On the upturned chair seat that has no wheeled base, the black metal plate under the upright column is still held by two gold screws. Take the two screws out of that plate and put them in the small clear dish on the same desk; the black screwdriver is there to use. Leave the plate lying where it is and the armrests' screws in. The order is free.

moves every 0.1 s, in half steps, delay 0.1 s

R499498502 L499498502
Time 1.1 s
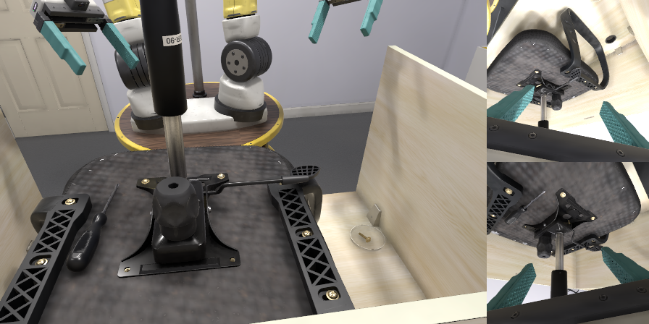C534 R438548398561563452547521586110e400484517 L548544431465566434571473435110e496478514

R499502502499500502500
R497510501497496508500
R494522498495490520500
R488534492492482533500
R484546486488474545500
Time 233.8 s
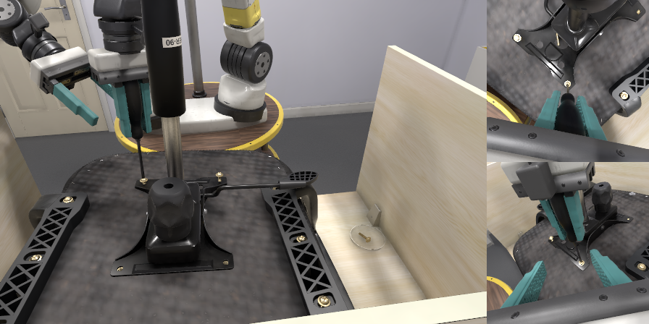C534 R433571399573557463455500411074e398481494 L448576387494600494427492432027e490483467

L501502504502412505500
L501502504502436505500
L501502503501464503500
hold
hold
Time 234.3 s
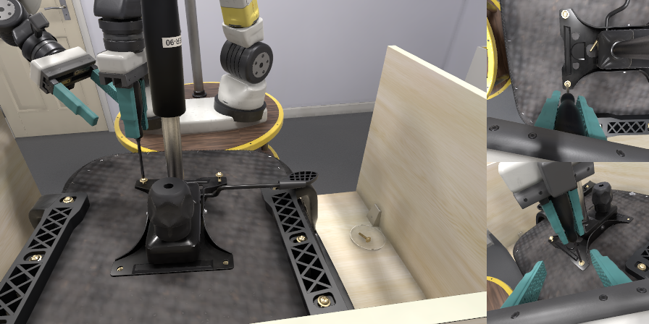C534 R433571399573557463455500411074e398481494 L448576387495600493486493401027e487483468

hold
L501496503
L501492503500502500500
L501490503498522499500
L503492503497548497500
L503496503495574496500
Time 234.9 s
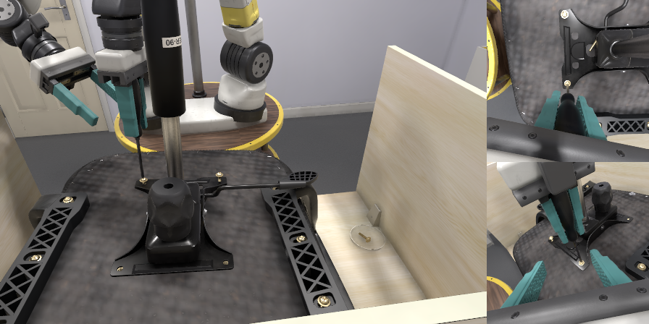C534 R433572399573557463455500411074e398481494 L448575387495600493481492402027e488483468

L502498501496594494500e506502494
L502498501496604494500
L501498503494606492500
L501498503494606494500
L501498503494608494500
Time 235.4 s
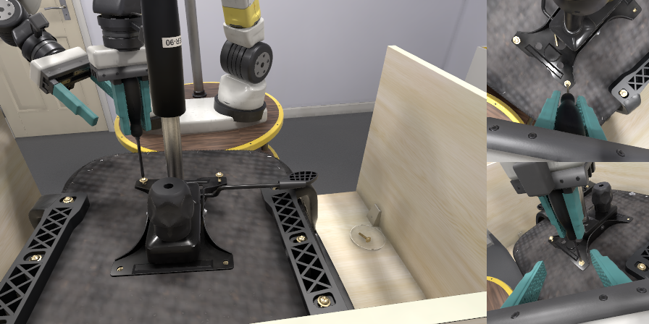C534 R433572399573557463455500411074e398481494 L448575387495600493413492451027e491483467

L501498503494608492500
L501498503494606492500
L501498504496606494500
L501498503494606494500
L501498504494608494500
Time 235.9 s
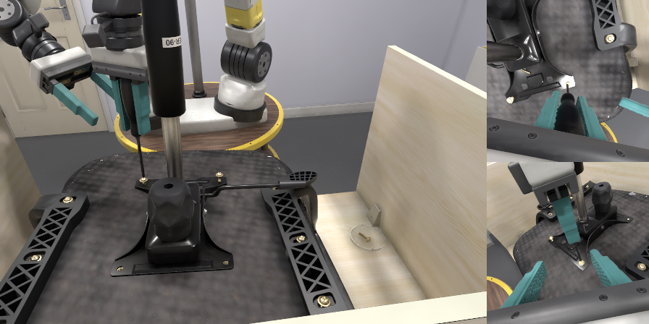C534 R433572399573557463455500411074e398481494 L448575387495600494412498548027e495484465

L501498504494608492500
L501498504494606492500
L501498504494602494500
L501498503495586496500
L501498503497562497500
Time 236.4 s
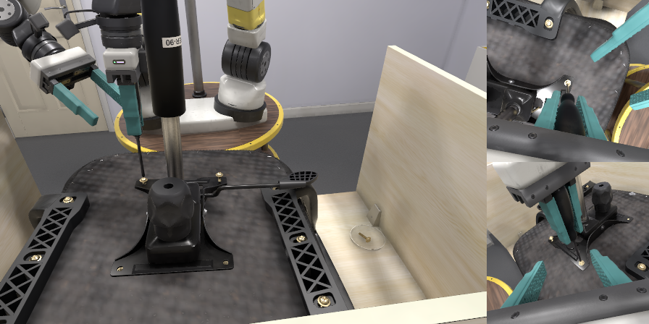C534 R433572399573557463455500411074e398481494 L448575387495600493493506600027e498484463

L501500503499534497500
L501502503
L501506503
L501508503500496500500
L502504501499476502500
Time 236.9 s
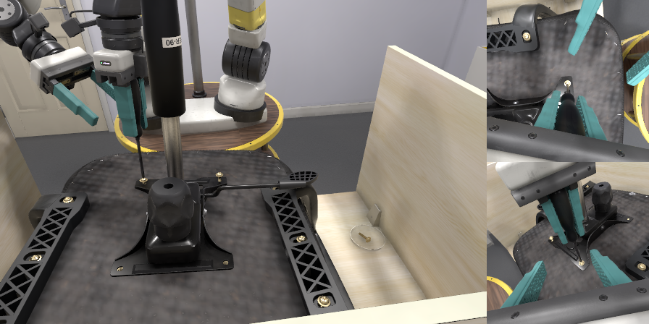C534 R433572399573557463455500411074e398481494 L448576387495600494523507597027e499484462

L502502501501452503500
L502502501504424506500
L504502501504404506500
L504502501504394506500
L504502501506390506500
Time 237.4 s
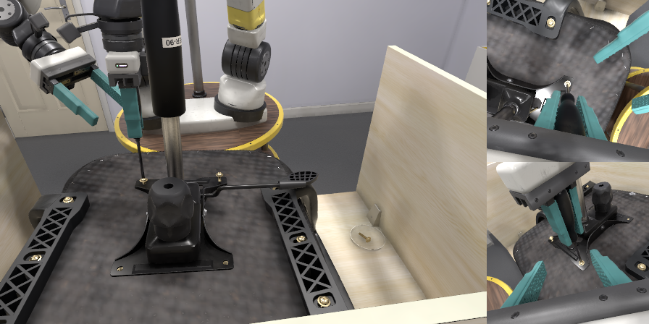C534 R433572399573557463455500411074e398481494 L447576387494600493471505595027e497484463

L504502499506390506500e479498505
L504502501506390506500
L504502501504392506500
L504502501504392506500
L504502501506390506500
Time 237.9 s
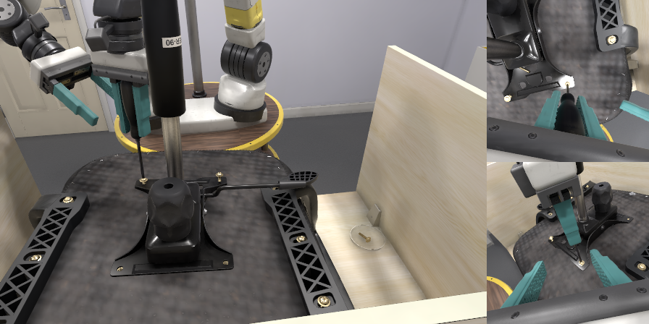C534 R433571399573557463455500411074e398481494 L448576387494600493401496516027e493483466

L504502501506390506500
L503502503504392506500
L503502503504392506500
L501502503504392506500
L501502503506394506500
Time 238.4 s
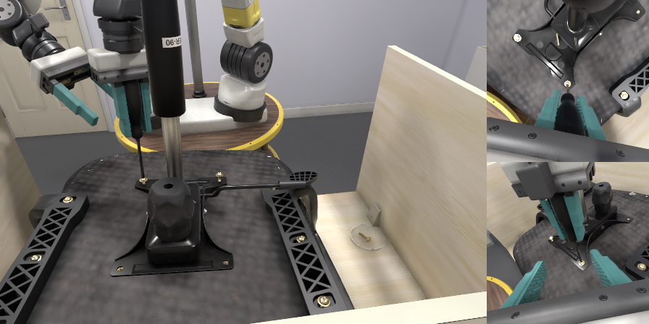C534 R433571399573557463455500411074e398481494 L448576387495600493427491432027e490483467

L501502503504412506500
L501502504502436505500
L501502504501464503500
hold
L501502503
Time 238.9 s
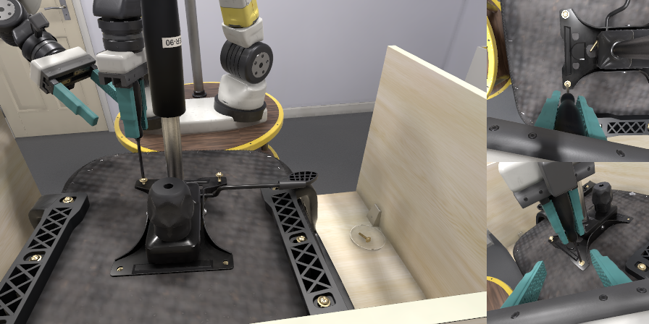C534 R433571399573557463455500411074e398481494 L448576387495600493487493401027e487483468

hold
hold
L501496503
L501492503500502500500
L503490503498522499500
L503492503497548497500
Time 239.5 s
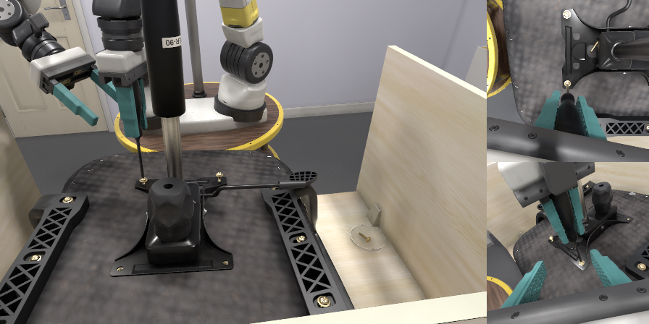C534 R433572399573557463455500411074e398481494 L448575387495600494487493401027e487483468

L501496503495574496500
L501498503496596494500
L504498501494604494500
L502498501494606494500
L501498503494606494500
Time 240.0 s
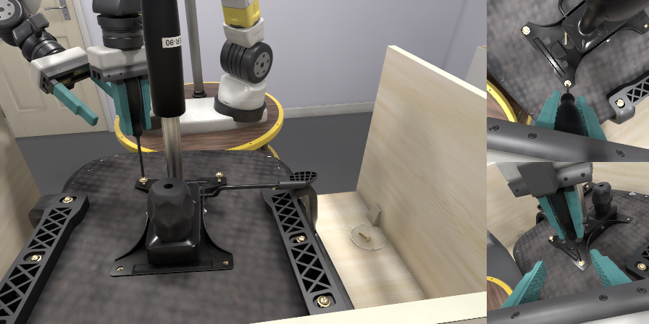C534 R433572399573557463455500411074e398481494 L448575387495600493424491435027e490483467

L501498503494606492500
L501498503494606492500e505502493
L501498503494606494500
L499498504494608494500
L501498503494608492500
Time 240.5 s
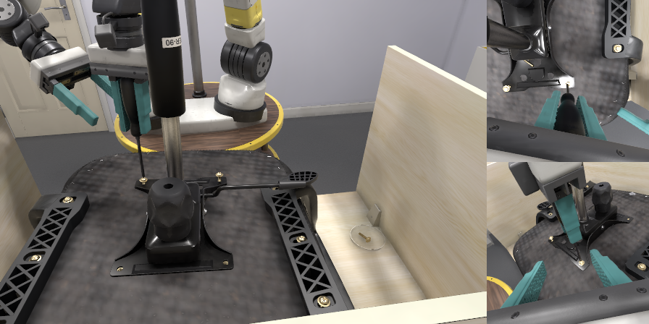C534 R433572399573557463455500411074e398481494 L448575387495600493404497529027e493483466

L501498503494606492500
L501498504496606494500
L501498504494608494500
L501498504494604494500
L501498504496584494500
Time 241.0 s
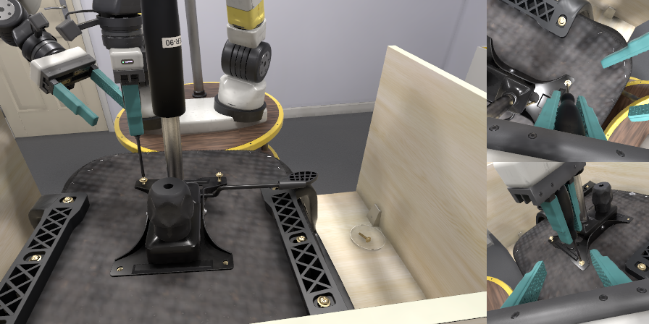C534 R433572399573557463455500411074e398481494 L448575387495600493474505596027e497484464

L501498503497562497500
L501500503499534497500
L503502503
L501506503498502499500
L501508503497496501500
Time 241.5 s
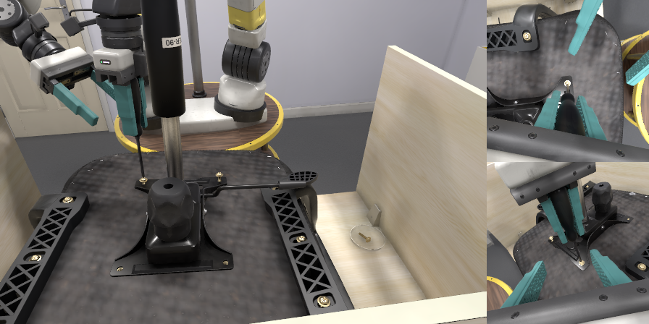C534 R433572399573557463455500411074e398481494 L448575387495600494522507597027e499484462

L501504503501476503500
L502502501503452503500
L502502501505424504500
L502502501504404506500
L504502501506394506500
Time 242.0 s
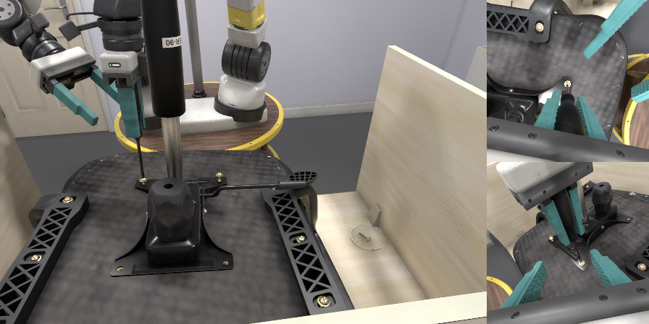C534 R433571399573557463455500411074e398481494 L447576387495600493489506599027e498484463

L504502499506390506500
L504502499506390506500
L504502501504392506500
L504502501504390506500
L504502501504390506500e478498509
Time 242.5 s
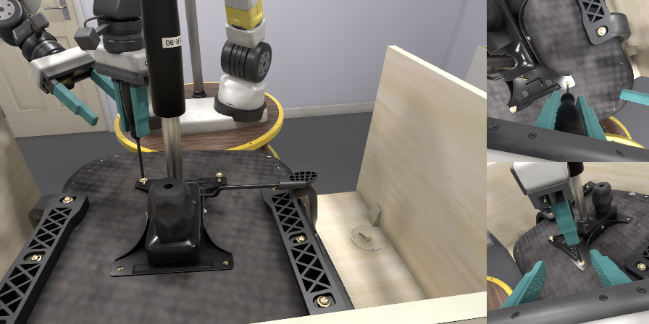C534 R433571399573557463455500411074e398481494 L448576387494600494411498545027e494484464

L504502501506392506500
L504502501504392506500
L503502503504390506500
L503502503504390506500
L501502503506392506500
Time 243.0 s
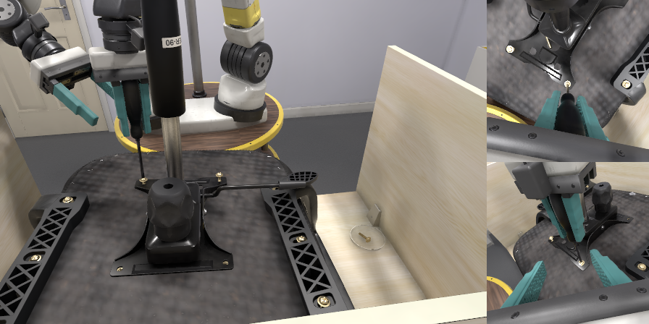C534 R433571399573557463455500411074e398481494 L448576387494600493415492448027e490483467

L501502503506396506500
L501502504504414506500
L501502504502436505500
L501502504501464503500
hold
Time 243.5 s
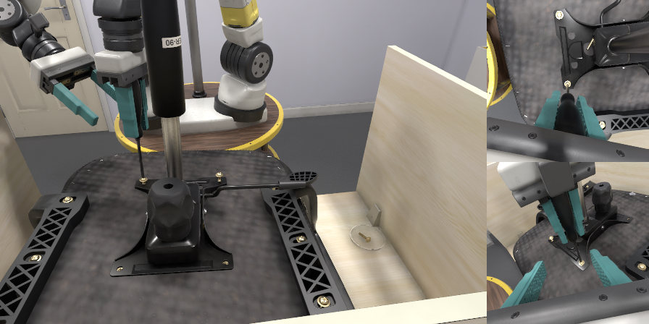C534 R433571399573557463455500411074e398481494 L448576387495600493482492402027e487483469

L501502503500496500500
hold
hold
L501496503
L501492503500504500500
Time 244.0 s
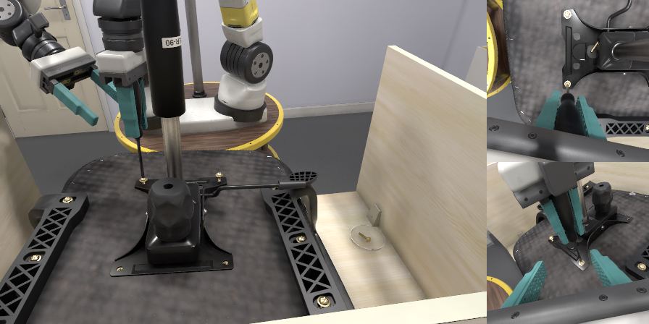C534 R433571399573557463455500411074e398481494 L448576387495600493488493401027e486483469

L501490503498524499500
L503492503497548497500
L503496503496574494500
L502498501496594494500
L502498501496604494500
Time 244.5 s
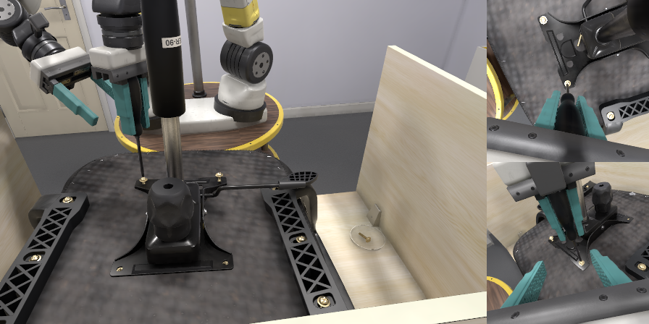C534 R433571399573557463455500411074e398481494 L448575387495600493439491421027e489483468

L501496503496606494500
L501496503494606494500
L501498503494606494500
L501500503494606494500
L501498503494606494500
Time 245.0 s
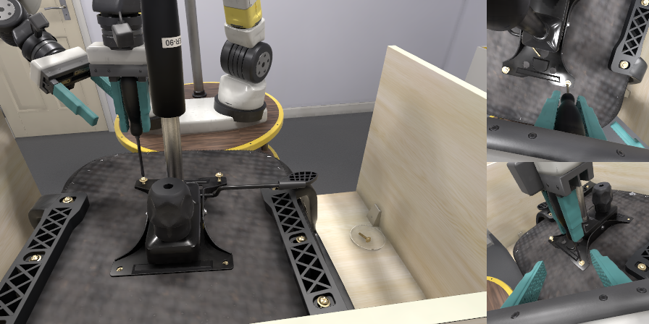C534 R433571399573557463455500411074e398481494 L448575387495600493400494500027e492483466

L499498504494608492500
L501498504494608492500
L501500503494606494500e506502494
L501498503494606494500
L501498504494608494500
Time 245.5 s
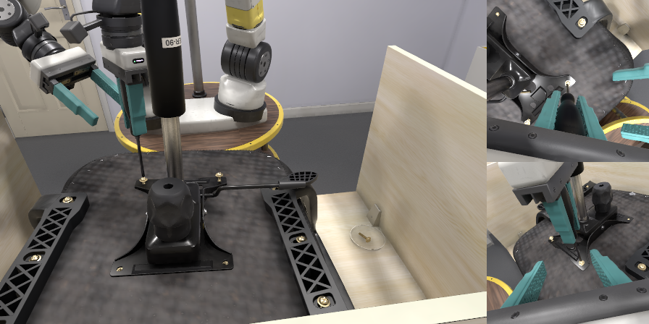C534 R433572399573557463455500411074e398481494 L448575387495600493446503584027e496484464

L502498505494604494500
L501498504496584494500
L501498503498562495500
L501500503499534497500
L501502503
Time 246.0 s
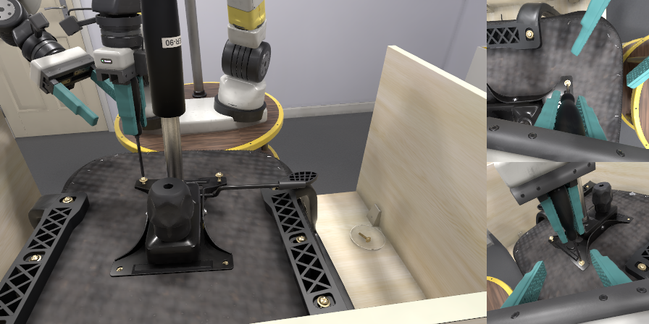C534 R433572399573557463455500411074e398481494 L448575387495600494522507597027e498484463

L501504503
L501508503499496502500
L501506503499478502500
L502502501501454503500
L502502501505424504500
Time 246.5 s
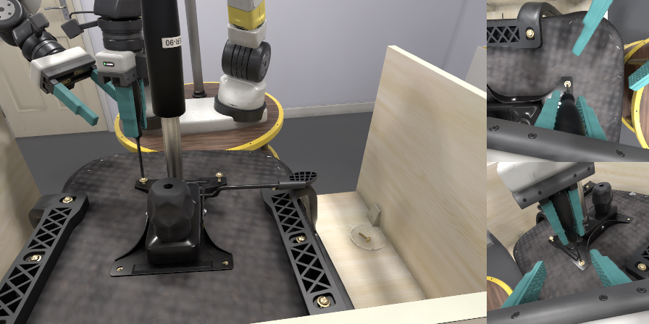C534 R433571399573557463455500411074e398481494 L447576387494600493511508599027e498484463

L503502499506402506500
L502502501504394506500
L504502501504392506500
L504502501506390506500
L504502499506390506500
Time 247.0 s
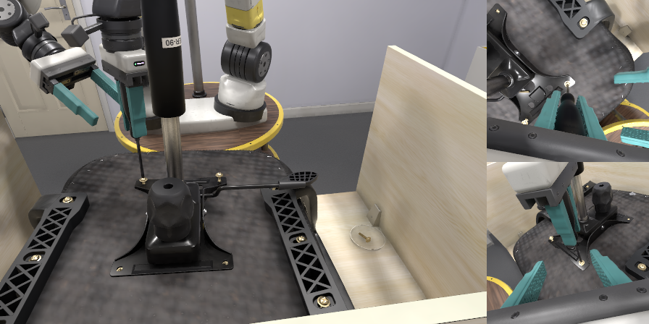C534 R433571399573557463455500411074e398481494 L447576387494600493428501570027e495484464

L504502501506390506500
L504502501504390506500
L503502503504392506500
L503502503504392506500
L503502503506390506500e478500509
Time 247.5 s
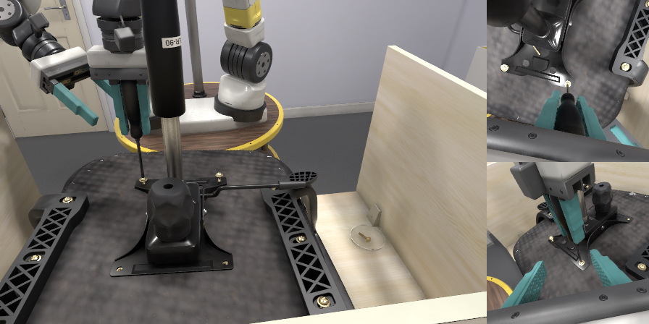C534 R433571399573557463455500411074e398481494 L448576387495600493403493476027e492483466

L503502503506390508500
L501502503504392506500
L501502503504396506500
L501502503504414506500
L501502503502436505500
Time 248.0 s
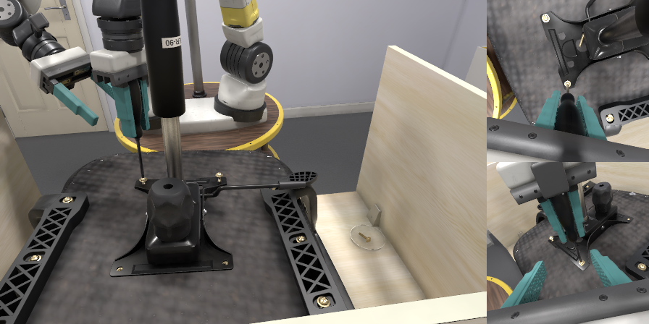C534 R433571399573557463455500411074e398481494 L448576387495600493466492406027e487483468

L501502503501464503500
hold
L501502503
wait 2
L501496503
L501492503500502500500
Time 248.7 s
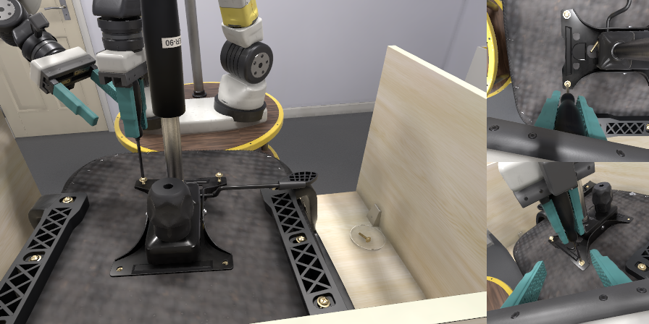C534 R433571399573557463455500411074e398481494 L448576387495600493487493401027e486483469

L501490503498522499500
L503492503497546497500
L503496503495574496500
L502498501496596494500
L502498501494604494500
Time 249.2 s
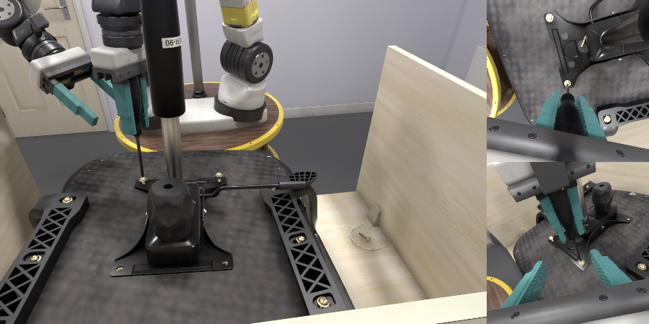C534 R433572399573557463455500411074e398481494 L448575387495600493455491411027e488483469

L502498501494606494500
L501498503494606494500
L501498503494606492500
L501498503494606492500
L501498503494606492500
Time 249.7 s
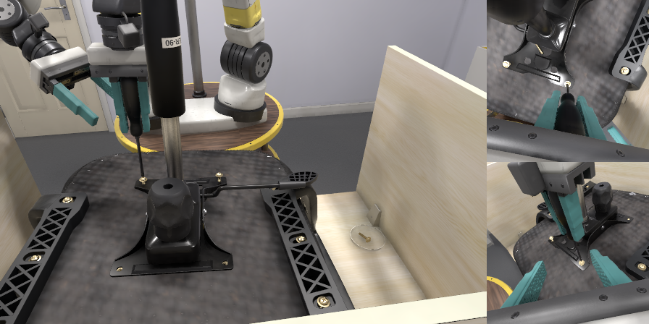C534 R433572399573557463455500411074e398481494 L448575387495600493401494490027e492483466

L501498504494606494500
L501498504494608494500
L501498504494608494500
L501498504494606492500
L501498504494606492500
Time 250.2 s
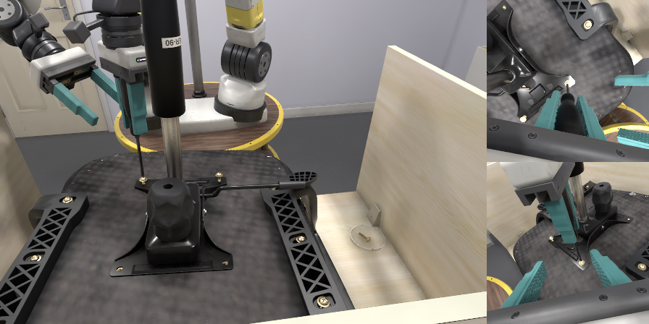C534 R433571399573557463455500411074e398481494 L448574387494600493438502579027e496484465

L501498504496604494500e505502493
L501498503496586494500
L501498503495562496500
L501500503499534497500
L501502503
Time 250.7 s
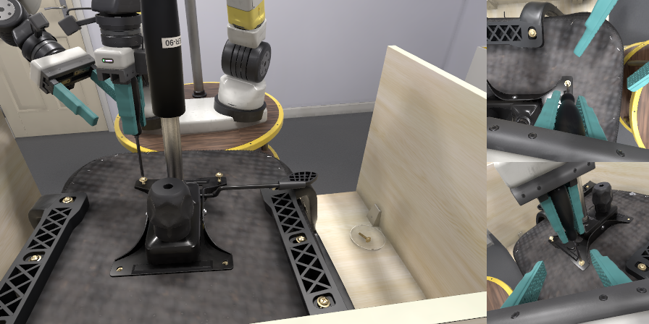C534 R433572399573557463455500411074e398481494 L447574387495600493518508598027e498484463

L501506503
L501508503499496502500
L502504501499476502500
L502502501501452503500
L502502501505424504500
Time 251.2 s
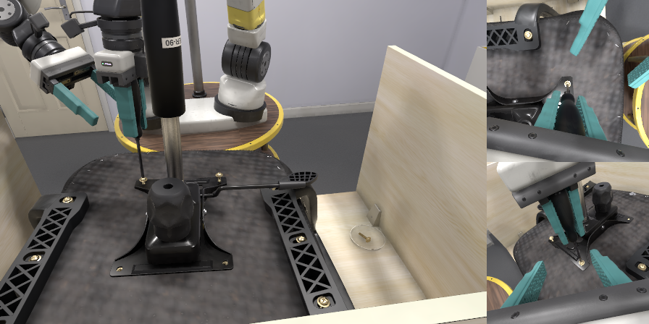C534 R433571399573557463455500411074e398481494 L447576387494600493515508599027e498484463

L502502501504404506500
L504502501504394506500
L504502501506390506500
L504502499506390506500
L504502501504392506500
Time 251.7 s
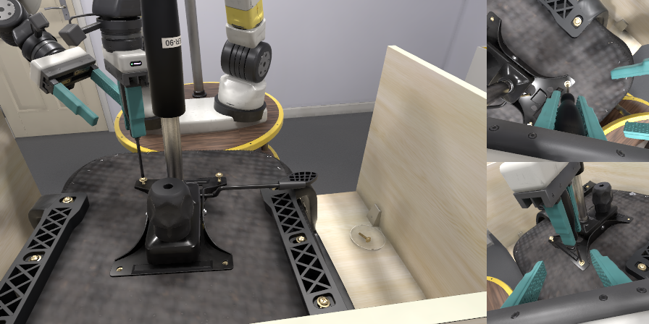C534 R433571399573557463455500411074e398481494 L447576387494600493435501576027e495484464

L504502501504392506500
L504502501504390506500
L504502501506390506500
L504502501504392506500
L503502503504392506500
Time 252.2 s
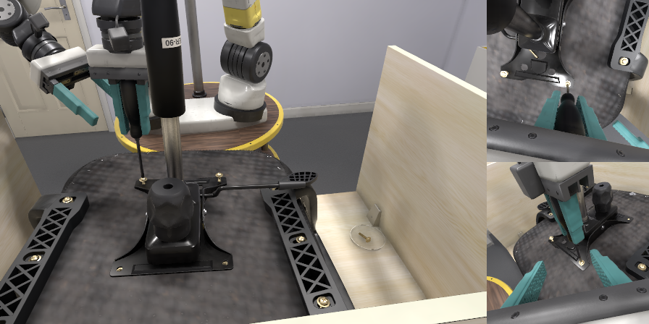C534 R433571399573557463455500411074e398481494 L448576387495600494401494486027e491483466

L503502503504392506500
L503502503506392508500
L503502503504394508500
L501502504504412506500e478500509
L501502503503436503500
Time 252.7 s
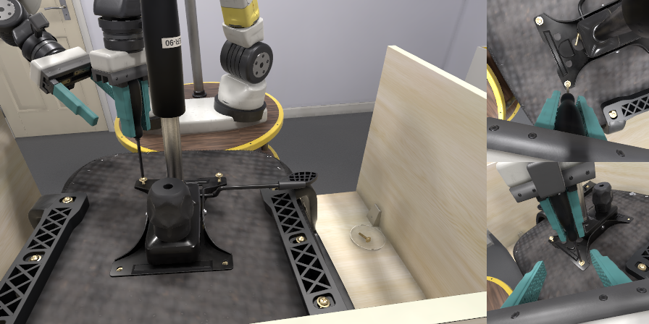C534 R433571399573557463455500411074e398481494 L448576387494600493459492409027e488483468

L499502502502464501500
hold
L501502503
hold
hold
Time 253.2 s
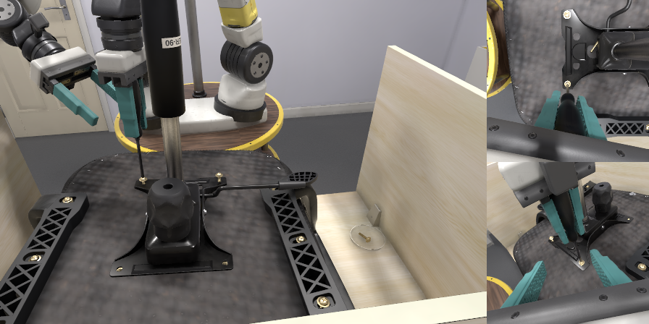C534 R433571399573557463455500411074e398481494 L448576387495600493487493401027e485483469

L501496503
L501492503499504502500
L503490503498522499500
L503492503497546497500
L501496503496574494500
L502498501496596494500
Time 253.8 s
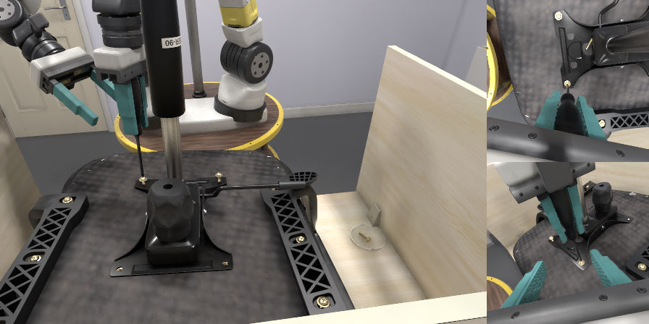C534 R433571399573557463455500411074e398481494 L448574387495600493463492407027e487483469

L502498501496604494500
L501498503494606494500
L501498503494606494500
L501498503494606494500
L501498503494606494500
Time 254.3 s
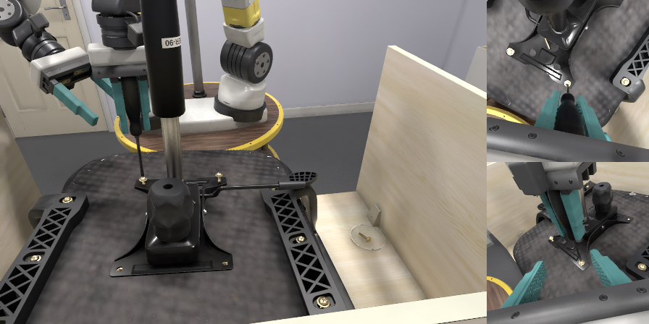C534 R433571399573557463455500411074e398481494 L448574387495600493405493470027e491483467

L501498503494608492500
L501498503494608492500
L501498504494606494500
L501498504494606494500
L501498504494606494500
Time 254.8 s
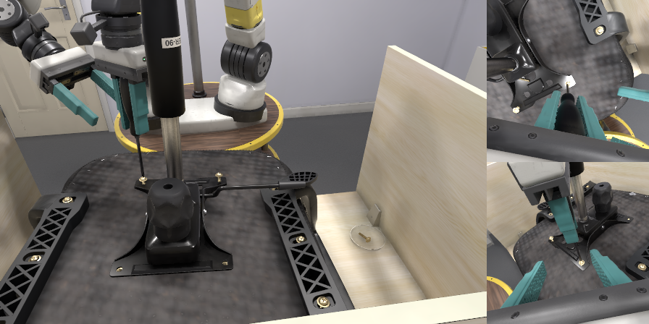C534 R433572399573557463455500411074e398481494 L448574387495600493424500565027e495483465

L501498503494608492500
L501498504494604492500
L501498504496584494500
L502498505497562497500
L501500503498534499500
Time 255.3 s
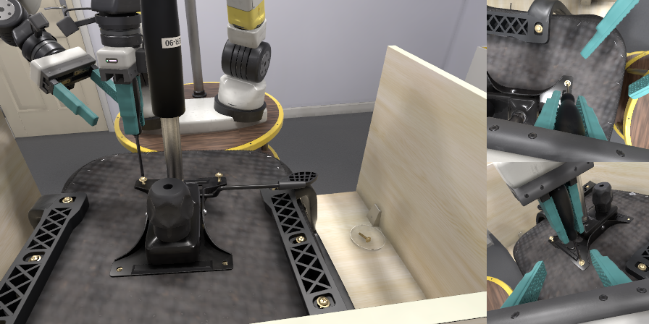C534 R433572399573557463455500411074e398481494 L447574387495600493507507599027e498484463

L501502503
L501506503500502500500
L501508503500496500500
L502506501502476501500
L502502501503452503500
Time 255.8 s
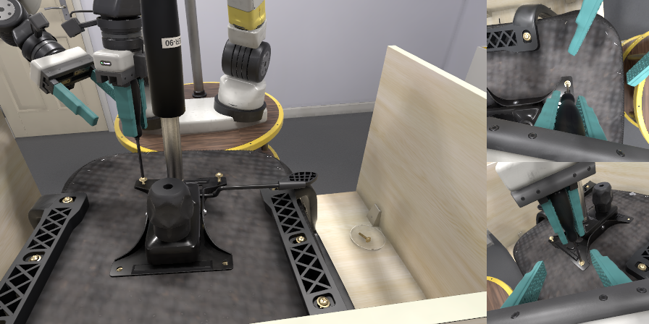C534 R433571399573557463455500411074e398481494 L447576387494600493521508597027e498484463

L502502501504424506500
L502502501504404506500e480498508
L502502501504394506500
L502502501506390506500
L504502499506390506500
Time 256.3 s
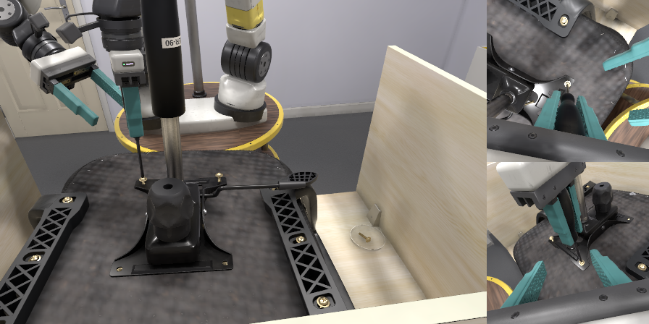C534 R433571399573557463455500411074e398481494 L447576387495600493452503588027e495484464

L504502501506392506500
L504502501504392506500
L504502501504390506500
L504502501504390506500
L504502501504392506500
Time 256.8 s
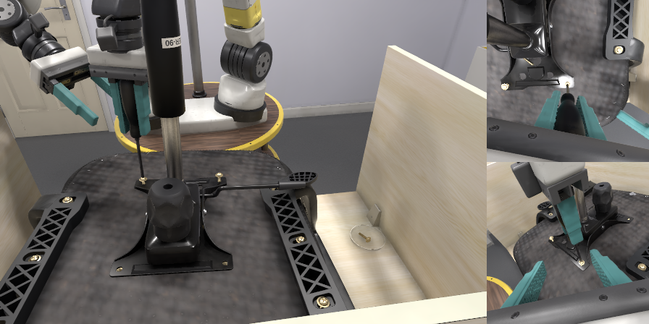C534 R433571399573557463455500411074e398481494 L448576387495600494400495506027e491483466

L503502503504392508500
L503502503504390508500
L503502503506390506500
L501502503506396506500
L501502504504414506500
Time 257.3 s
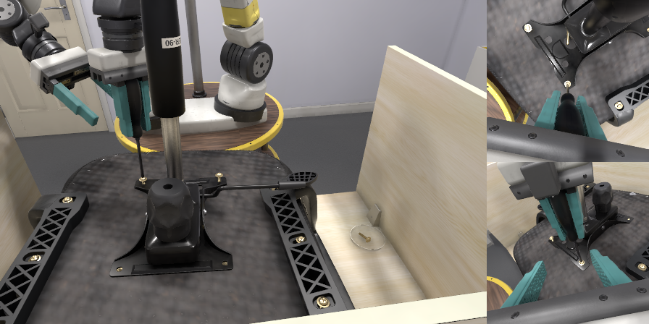C534 R433571399573557463455500411074e398481494 L448576387495600494442492419027e488483468

L501502504502436505500
L501502504501464503500
hold
hold
hold
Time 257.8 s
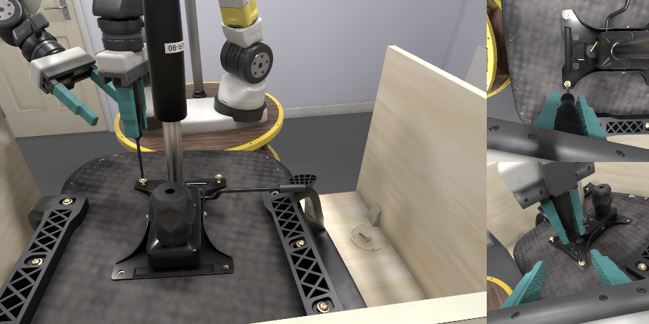C534 R433572399573557463455500411074e398481494 L448576387495600493487492401027e486483469

L501494503
L501490503500502500500
L502490501498522499500
L503494503497548497500
L504496501498574495500e503502492
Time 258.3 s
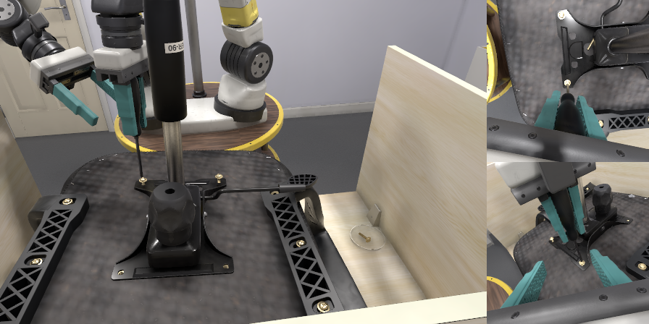C534 R433571399573557463455500411074e398481494 L448575387495600493476492403027e486483469

L502498501496594494500
L502498501494604494500
L501498503494606494500
L501498503494606492500
L501498503494606492500
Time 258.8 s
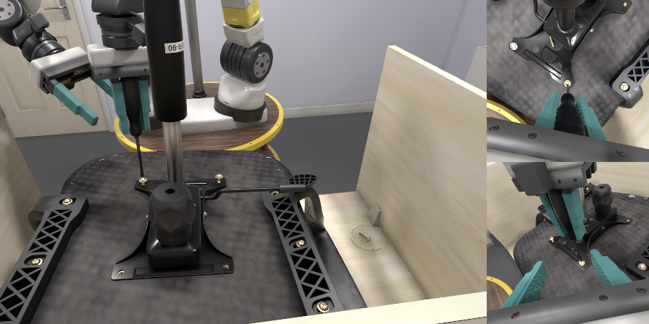C534 R433571399573557463455500411074e398481494 L448575387495600493409492460027e489483468

L501498503494608494500
L501498503496608494500
L501498503494606492500
L501498503494606492500
L501498504494608494500
